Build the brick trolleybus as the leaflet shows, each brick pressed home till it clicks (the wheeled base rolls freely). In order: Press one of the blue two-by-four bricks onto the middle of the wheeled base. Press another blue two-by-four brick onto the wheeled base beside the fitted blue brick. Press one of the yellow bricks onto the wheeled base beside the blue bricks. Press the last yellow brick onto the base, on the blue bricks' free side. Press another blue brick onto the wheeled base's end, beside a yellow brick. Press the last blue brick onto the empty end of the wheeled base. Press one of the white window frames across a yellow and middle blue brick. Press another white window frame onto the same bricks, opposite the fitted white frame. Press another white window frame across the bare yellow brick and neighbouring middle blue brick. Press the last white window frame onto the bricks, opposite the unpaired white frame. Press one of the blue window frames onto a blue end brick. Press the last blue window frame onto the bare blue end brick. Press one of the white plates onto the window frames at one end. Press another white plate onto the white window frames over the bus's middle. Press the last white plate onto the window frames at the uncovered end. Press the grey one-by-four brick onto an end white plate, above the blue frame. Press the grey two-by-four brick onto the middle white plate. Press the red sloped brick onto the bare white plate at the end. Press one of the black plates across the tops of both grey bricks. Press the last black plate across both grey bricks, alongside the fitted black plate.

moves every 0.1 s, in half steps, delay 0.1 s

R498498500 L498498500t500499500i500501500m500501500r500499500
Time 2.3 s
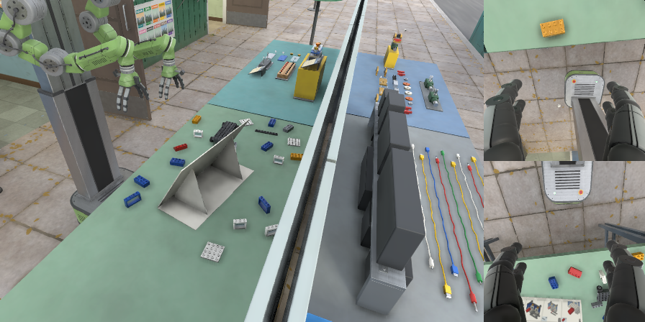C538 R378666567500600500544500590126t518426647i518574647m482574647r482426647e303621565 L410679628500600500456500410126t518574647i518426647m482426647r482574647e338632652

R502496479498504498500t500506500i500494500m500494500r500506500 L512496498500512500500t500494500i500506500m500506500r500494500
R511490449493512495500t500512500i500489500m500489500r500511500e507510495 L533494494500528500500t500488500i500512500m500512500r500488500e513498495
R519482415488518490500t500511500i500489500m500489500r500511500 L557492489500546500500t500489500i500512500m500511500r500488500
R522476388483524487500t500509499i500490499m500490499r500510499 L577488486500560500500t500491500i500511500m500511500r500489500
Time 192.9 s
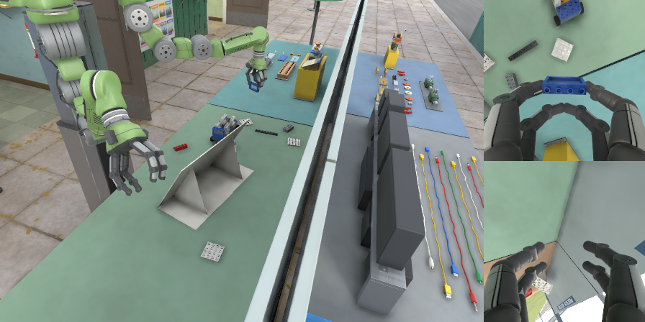C538 R446622381546567442583445502057t518463647i518537646m482538646r482463647e384635459 L524667636500600500429499570056t518536646i518464646m482495639r482505639e452612609

R511508567492478524500t500512500i500488500m500488500r500512500 L451520465500480500500i497554475
R515512593490468532500t500512500i500487500m500487500r500513500 L432530452500472500500i497554475
R518514608489462537500t500512500i500487500m500487500r500513500 L420536442498468500500i497554475
R521514612491460538500t500503499i500495499m500495499r500505499 L415538437498466500500i497554475
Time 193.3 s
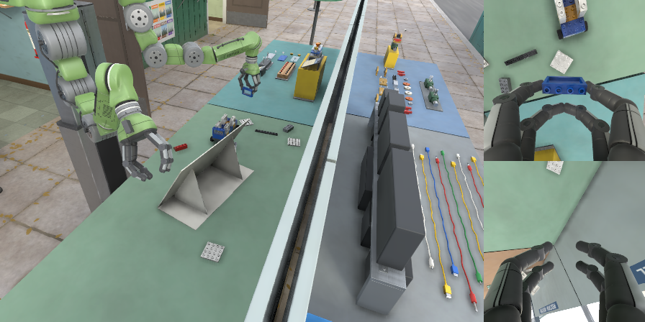C538 R449624396543572446590462520031t518477647i518524647m482525647r482476647e384636465 L513672628500600501418500558056t518536646i518464646m482495639r482505639e443619604

R521516612491458538500t500513495i500481493m500481493r500519493 L419540440498468500500i497554475
R521516614491456538500t500503500i500496500m500496500r500504500 L429544446498470502500i497554475
R522514616493454536500t500507498i500489496m500489496r500511496 L443544456498476502500i497554475
R522514616494454536500t500496503i500505503m500505503r500495503 L465542474498484500500i497554475
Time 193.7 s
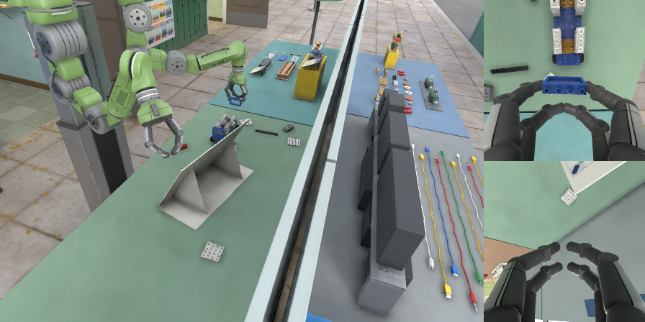C538 R453628421537580452586490550010t518486645i518512645m482513645r482488645e384634476 L497681616500600500407500538056t518536646i518464646m482495639r482505639e425627595

R522516616494454536500t500498502m500504502 L481534487498492500500i497554475
R520516618494454534500 L491516496i497554475
R520514618496452531500 L496504499i497554475
R518514615498450531500 Li497554475
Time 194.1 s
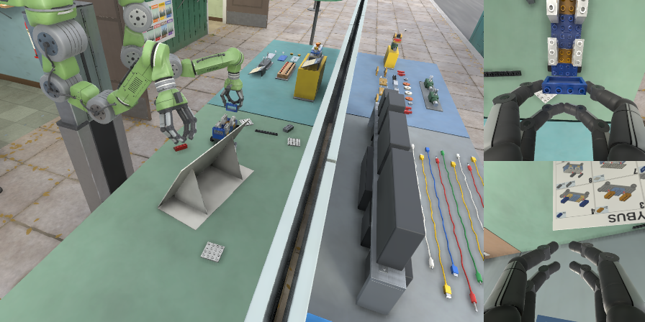C538 R458631447531586460563513576015t518484647i518515646m482516646r482485647e383629485 L493687613500600499405500532056t518536646i518464646m482495639r482505639e419631593

R518514615497450529500 Li497554475
R518514617499450527500 Li496554475
R522512618501448524500e521478527 Li496554474
R530508618501448518500 Li496554474
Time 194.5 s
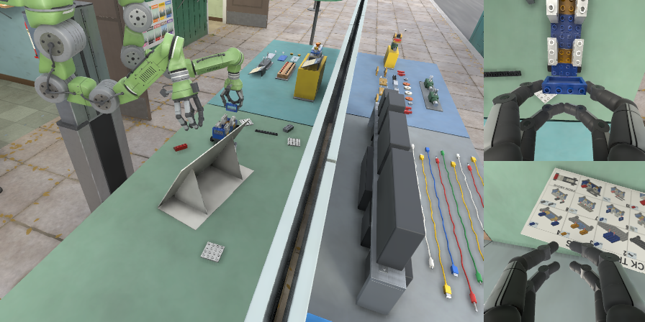C538 R463634472525591468527525593016t518484647i518516647m482516646r482484647e383622492 L493687613500600499405500533056t518536646i518464646m482495639r482505639e419631593

R541506621501446514500 Li496554475
R546508624502444510500 Li496554475
R542514624503446507500 Li496554475
R535526624505448507500e533496535 Li496554474
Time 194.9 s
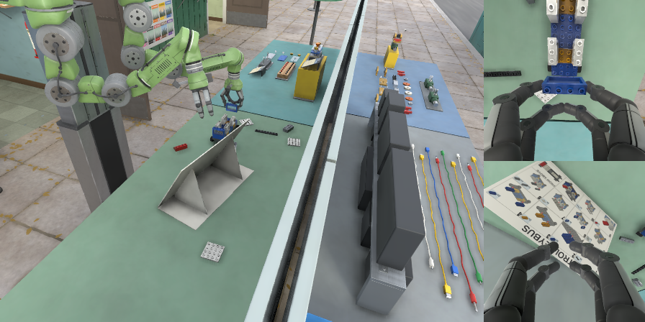C538 R472637499526594478485526595016t518484647i518516647m482516646r482484647e391619499 L494687614500600499405500533056t518536646i518464646m482495639r482505639e419631593

R528542619504448511500e527496534 Li496554474e502506500
R516558609505450513500 Li496554475
R506572599503454514500 Li496554475
R501578591503458516500 Li496554474
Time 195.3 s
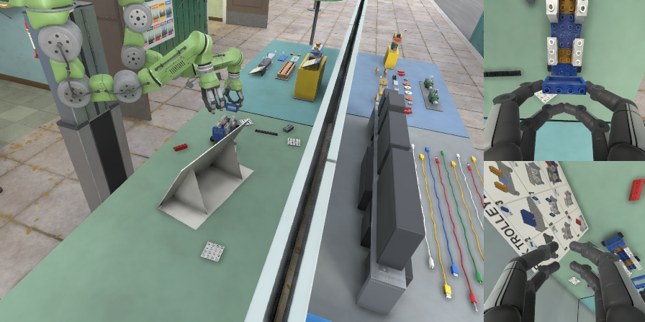C538 R477647525522597489449521583016t518484647i518516647m482516646r482484647e397619506 L493687614500600499405500532056t518536646i518464646m482495639r482505639e419631593

R496584586503458518500 Li496554474
R495584584503458516500 Li496554474
R495582582503458516500 Li496554475
R497582580505460515500 Li496554474
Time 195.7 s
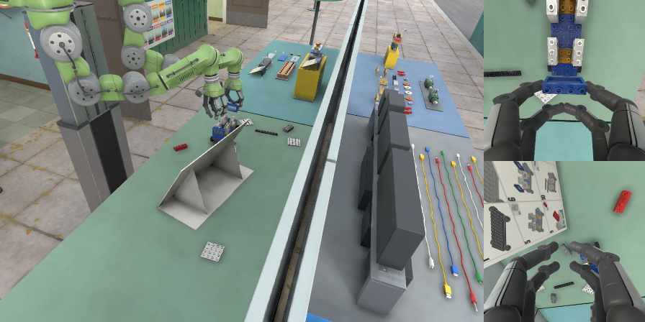C538 R476666544511599494423512563016t518484647i518516647m482516646r482484647e401623514 L493687614500600499405500533056t518536646i518464646m482495639r482505639e419631593

R498580576507462513500 Li496554474
R498576567506466511500 Li496554474
R500568553505472507500 Li496554474
R500556533505482503500 Li496554474
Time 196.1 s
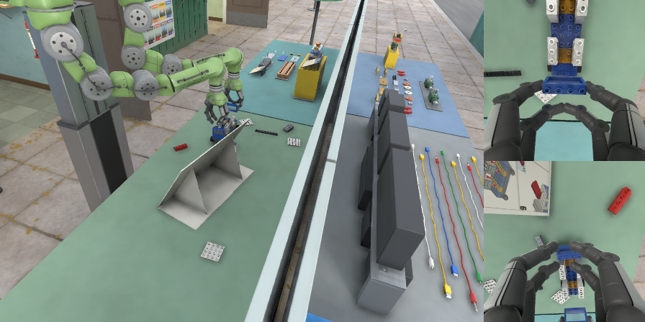C538 R476683560501600498408502539016t518484647i518516647m482516646r482484647e408624521 L493687614500600499405500533056t518536646i518464646m482495639r482505639e419631593

R501540516504492501500 Li496554474
R501518504504498499500 Li496554474
Li496554474
Li495554474
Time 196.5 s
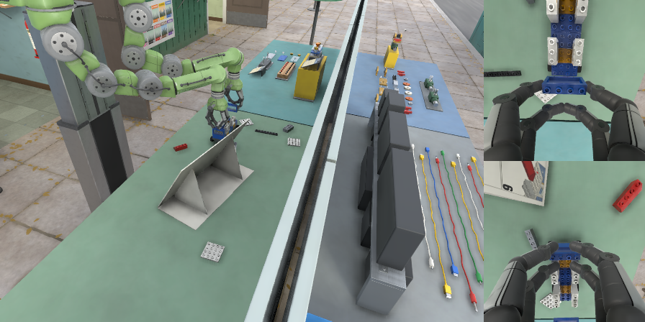C538 R476690564500600500406500533016t518484647i518516647m482516646r482484647e410624524 L493687614500600499405500533056t518536646i518464646m482495639r482505639e419631593

R498498498 Li495554474
L498506498i495554474
R498502498 L498526498i495554474
R498504498 L498542498i495554474
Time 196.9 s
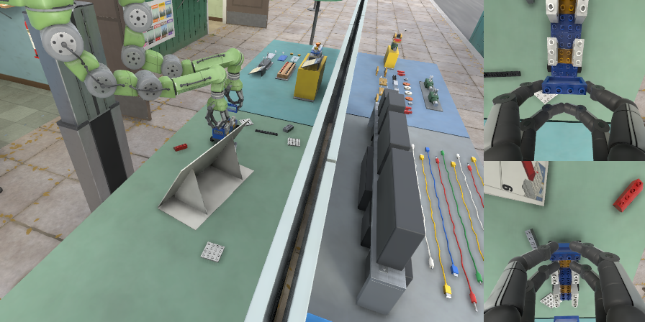C538 R476690564500600500406500533016t518484647i518516647m482516646r482484647e410625524 L493688613500600499405500533056t518536646i518464646m482495639r482505639e419632593

R498502498 L497548496502502500500i495554474
R498502498 L497540496i495554474
R495504497 L498524498i495554474
R495504497 L498510498500500500500i495554474
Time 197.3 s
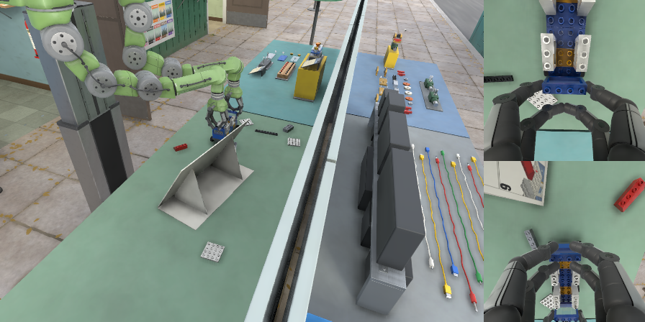C538 R476691564500600500406500533016t518484647i518516647m482516646r482484647e410625524 L493698613499600500406499533056t518536646i518464646m482495639r482505639e419635593

R496502499 L496504499i495554474
R496504499 L496504499i495554474
R498506498 L496502501i495554474
R498508498 Li495554474
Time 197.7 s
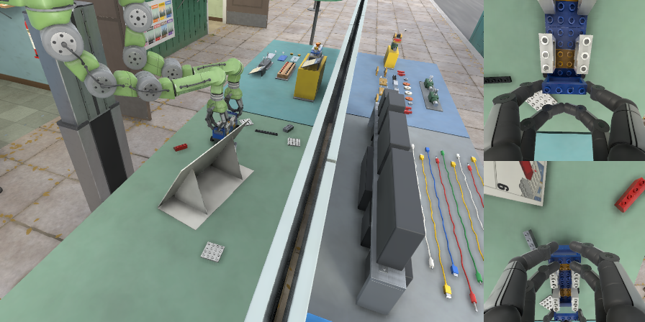C538 R476692563500600500406500533016t518484647i518516647m482516646r482484647e409626524 L493699613499600500406500533056t518536646i518464646m482495639r482505639e419636593

R498508498 L500502498i495554474
R498506498 L502504498i495554474
R498502498 L498508498i495554475
L496512499i495554475
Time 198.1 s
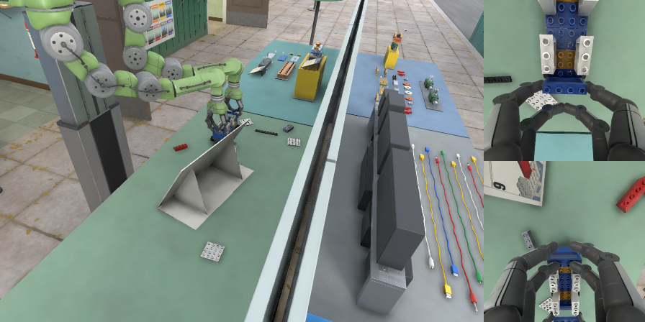C538 R476694563500600500406500533016t518484647i518516647m482516646r482484647e409626524 L494699613499600500406500534056t518536646i518464646m482495639r482505639e420636593

L496516499i495554475
L498514498i495554474
L495514497i495554475
L495516497i495554475
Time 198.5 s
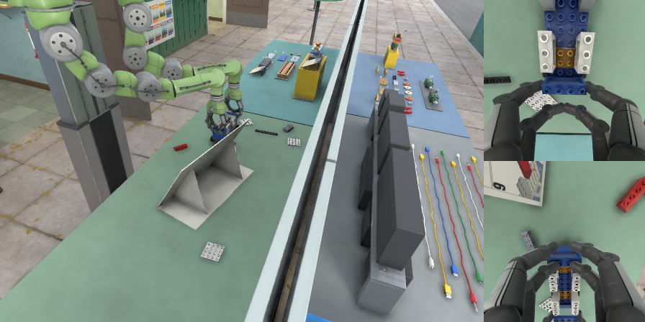C538 R475694563500600500406500533016t518484647i518516647m482516646r482484647e409626524 L494700613500600500406500534056t518536646i518464646m482495639r482505639e420636593

Li495554475
L496514499i494554475
L496504499i494554475
L495498497i494554475
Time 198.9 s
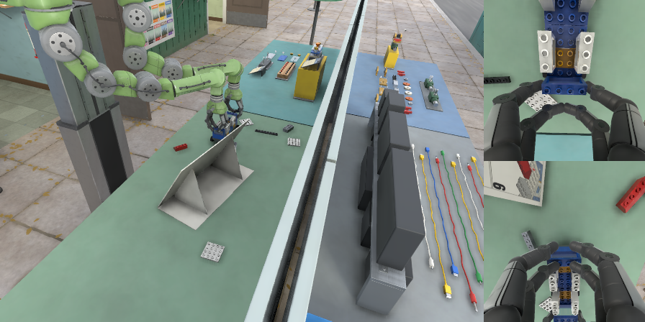C538 R475694563500600500406500533016t518484647i518516647m482516646r482484647e410626524 L494700613499600499406500534056t518536646i518463646m482495639r482505639e420636593

Li494554474
Li494554474
Rr500499500 Li494554474
Li494554474
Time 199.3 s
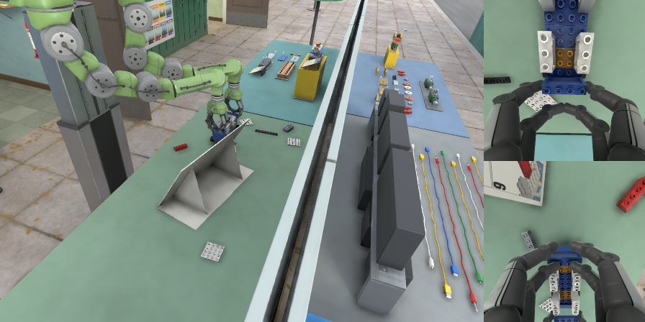C538 R476694563500600500406500534016t518484647i518516647m482516646r482484647e409626524 L493700613499600499406499534056t518536646i518463646m482495639r482505639e419636593

Li494554474
Li494554474
Li494554474
Lt501464488i496549483m500517490r500483490
